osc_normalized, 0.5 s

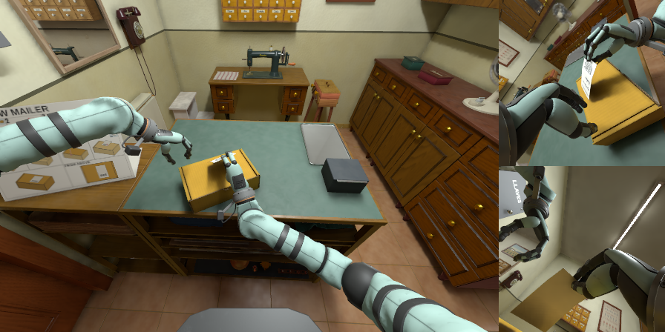R 531 76 164, 91 41 -11, 12 0 99, 0, tips 13 33 103, 18 44 104, 3 46 104. L 537 216 160, 0 -1 -100, -59 81 -1, 32, tips 13 -17 105, 18 -62 105, 3 -61 105. Base. Head 0 40. Camera 127 1 543, 70 0 -71, 0 -100 0

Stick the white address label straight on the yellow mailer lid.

[0.008, 0.009, -0.174, 0.087, 0.062, -0.081, 1.00, -0.001, 0.013, -0.001, 0.000, -0.007, -0.001, 0.000, -0.007, -0.002, 0.145, -0.216, -0.175, 0.000, 0.000, 0.000, 0.21, 0.000, 0.000, 0.000, 0.000, 0.000, 0.000, 0.000, 0.000, 0.000, 0.000, 0.000, 0.000, 0.000, 0.000]
